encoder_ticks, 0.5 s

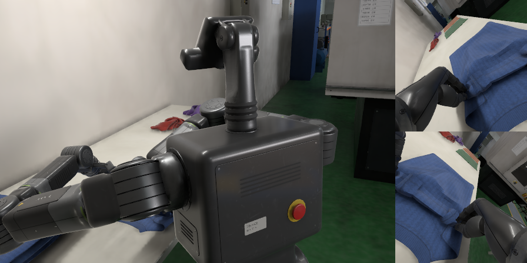R joints 97 -12 -106 99 -104 114 -17, 357 57 836, 6 -7 -100, 61 -78 9, 0, tips 16 38 125, 22 54 126, 4 51 127, -13 47 122, -28 49 109. L joints 64 51 -62 99 80 -54 -12, 533 178 838, 6 -7 -100, -62 78 -9, 1, tips 14 -36 125, 21 -52 126, 3 -52 127, -13 -47 121, -27 -49 110. Torso joints 230. Base. Camera -491 370 1405, 84 -43 -33, -47 -88 -3
3152,1913,842,3180,865,3345,1849,0,16,38,125,22,54,126,4,51,127,-13,47,122,-28,49,109,2780,2631,1348,3173,2953,1431,1909,1,14,-36,125,21,-52,126,3,-52,127,-13,-47,121,-27,-49,110,230,0,0,2048

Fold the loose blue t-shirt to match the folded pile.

3128,1922,862,3177,848,3356,1836,0,16,36,124,21,60,125,4,63,127,-13,61,122,-29,63,109,2788,2628,1341,3171,2949,1411,1915,0,16,-36,123,21,-59,125,3,-61,125,-13,-60,121,-28,-64,110,231,0,0,2048
